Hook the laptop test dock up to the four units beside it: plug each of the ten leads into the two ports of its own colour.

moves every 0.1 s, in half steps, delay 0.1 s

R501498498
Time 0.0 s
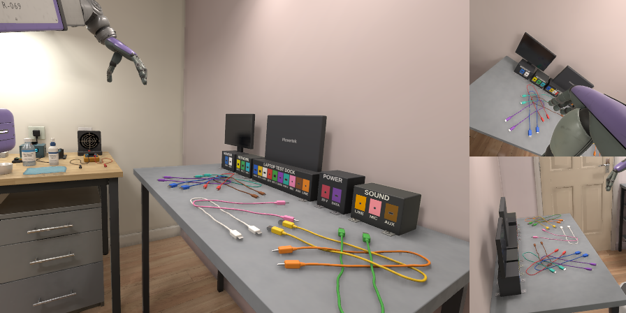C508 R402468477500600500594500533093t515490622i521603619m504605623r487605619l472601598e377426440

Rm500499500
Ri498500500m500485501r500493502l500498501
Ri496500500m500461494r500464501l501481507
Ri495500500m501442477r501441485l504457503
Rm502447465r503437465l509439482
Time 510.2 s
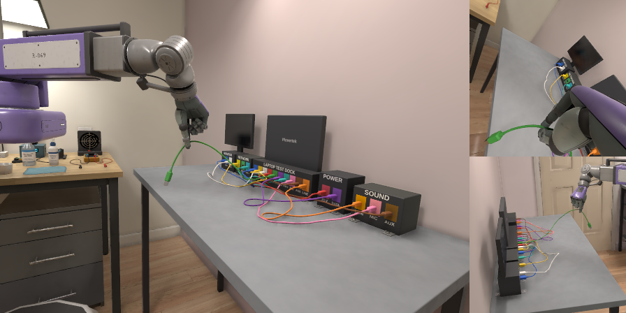C508 R468516418506600499517500599000t515541622i517551620m507532570r492529564l483531556e440466398

R517498529501534506500
R517498529501534506500
R515500528502532504500
R514500530501532503500
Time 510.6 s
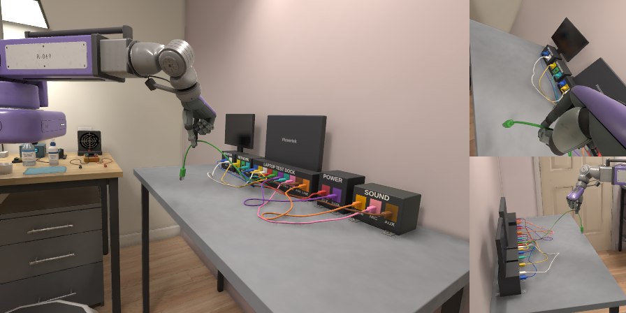C508 R472516424501600499539501592000t515541622i517551620m507532570r492529564l483531556e439466404

R514500530498534503500
R513500529498534503500
R513500529496532502500
R510502530496532502500
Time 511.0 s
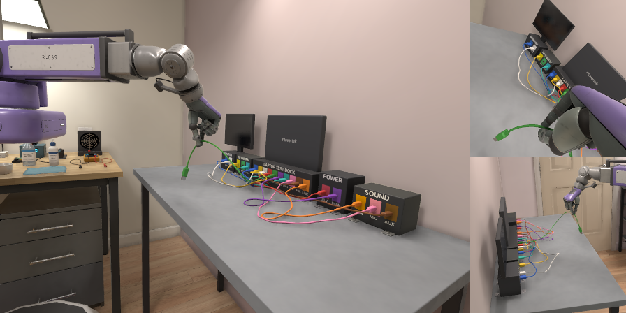C508 R475516430498600498560503580000t515541622i517551620m507532570r492529564l483531556e438465411

R511502531496534502500
R513502529495534504500
R513500529495532504500
R511500528497532505500
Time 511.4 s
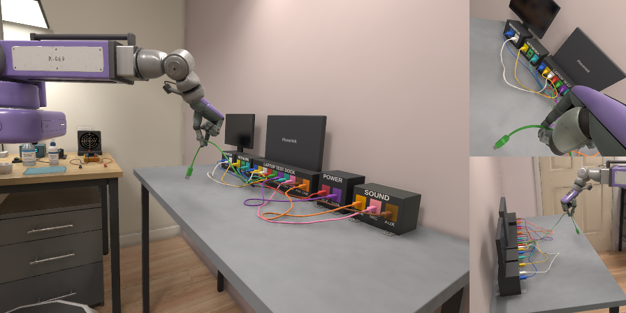C508 R477517436494600496577507564000t515541622i517551620m507532570r492529564l483531556e436465420

R511502528498532503500
R511502528498532503500
R512502526498530503500
R510500522497526505500
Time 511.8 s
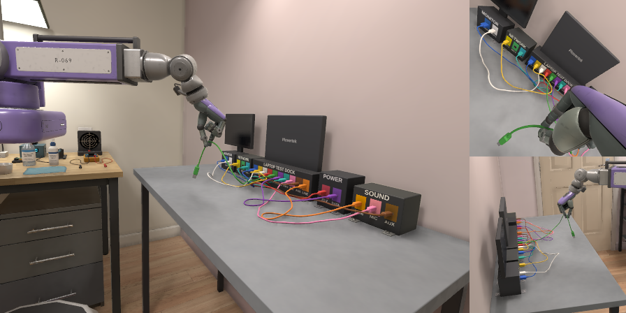C508 R480518442490599496589511545000t515541622i517551620m507532570r492529564l483531556e437465429

R507500519498520503500
R504500512499516502500
R503500507
hold
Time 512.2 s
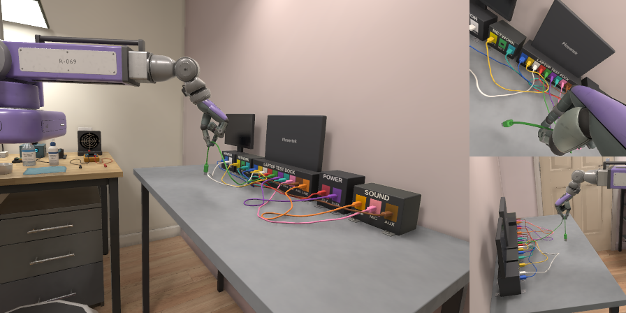C508 R481518446487599496594514531000t515541622i517551620m507532570r492529564l483531556e438465435

hold
R498498499
hold
R500502496503502499500
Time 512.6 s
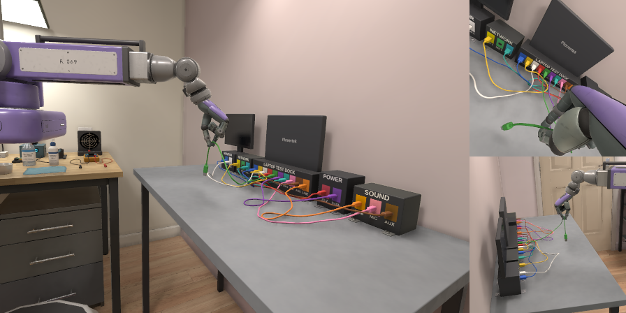C508 R482518446487599496595514530000t515541622i517551620m507532570r492529564l483531556e438465435

R506512487507504497500
R511522479512506496500
R515532472516506493500
R517538466517508492500
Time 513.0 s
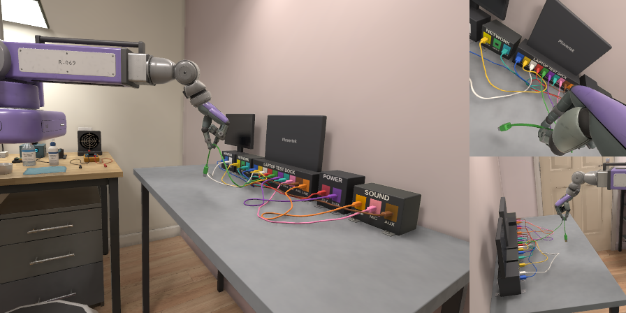C508 R483520444488599501595511528000t515541622i517551620m507532570r492529564l483531556e438467432

R517540466517508492500
R517540466514508492500
R515538465510506495500
R512540465508506495500
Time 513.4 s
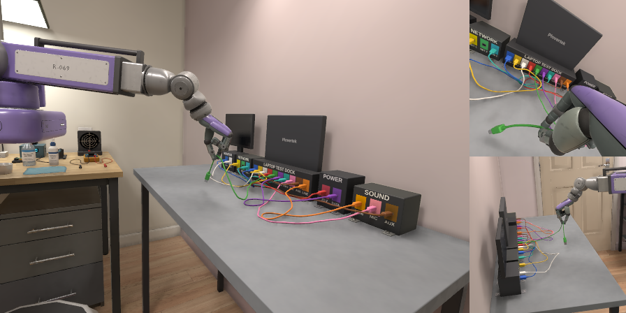C508 R487529438494599513597503524000t515541622i517551620m507532570r492529564l483531556e439476424

R512540465507506497500
R510540466504506498500
R510538466501506498500
R507540467500506500500
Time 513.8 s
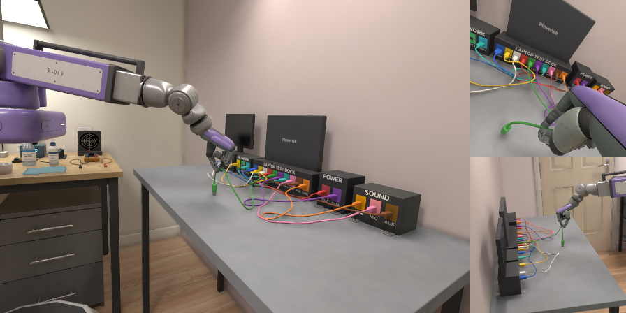C508 R489537431496598518598500520000t515541622i517551620m507532570r492529564l483531556e440484417

R507540467
R507540467500504500500
R507540467498506499500
R504538467
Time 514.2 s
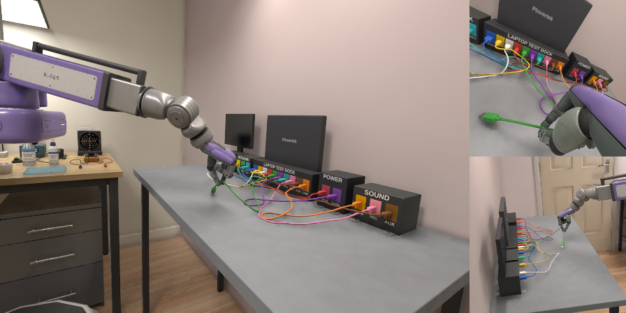C508 R491545425497598518599500517000t515541622i517551620m507532570r492529564l483531556e442491412

R505534470500504500500
R504530474
R504526479
R501520484497502501500
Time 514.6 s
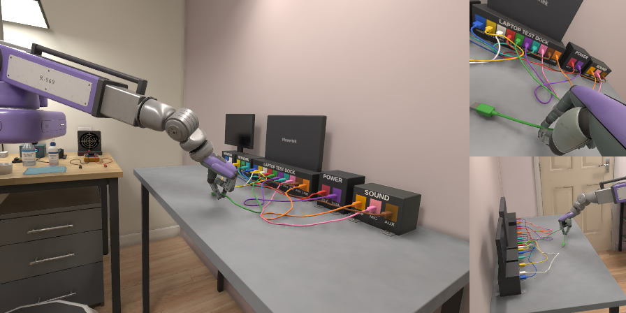C508 R492553419498598518599500514000t515541622i517551620m507532570r492529564l483531556e443497407

R500514488
R500508493500502500500
hold
hold
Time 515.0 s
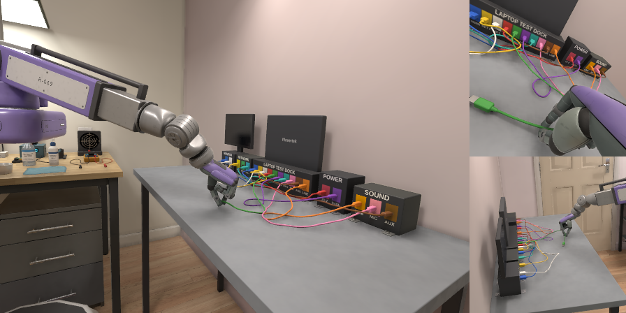C508 R492556416497598517599500513000t515541622i517551620m507532570r492529564l483531556e443500406

hold
Rt502514494i502488495m500500501r499500500l500500502
Rt501505497i500498499m500500505r500500504l501499505
Rt501494499i499509502m499502509r499501509l500499509
Rt500491500i498513503m499502510r500501507l499501512
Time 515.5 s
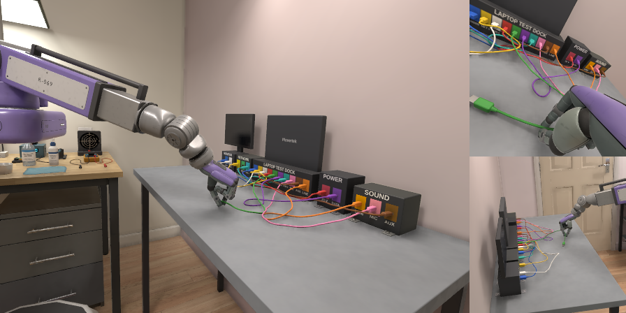C508 R492556416498598518599500512000t515540622i517552620m507532572r492529567l483531558e443500406

Rt500490501i498513503r500501504
Rt500494501i499507501m500503508r500501503l500502506
Rt500496500i499503500m500502507r500501503
R498496499i500501500r499501503l501501502
